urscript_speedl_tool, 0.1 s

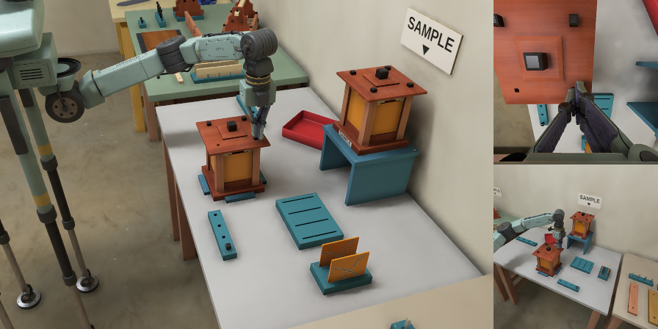R 38 656 1051, 1 100 0, 96 -1 29, 0. Base. Camera 859, 1 59 81, 100 -2 0

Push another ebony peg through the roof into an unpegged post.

speedl(in_tool([0.001, -0.003, 0.021, 0.00, 0.00, 0.00]), a=5)
rq_move(255)
set_base([0.000, 0.000, 0.00])
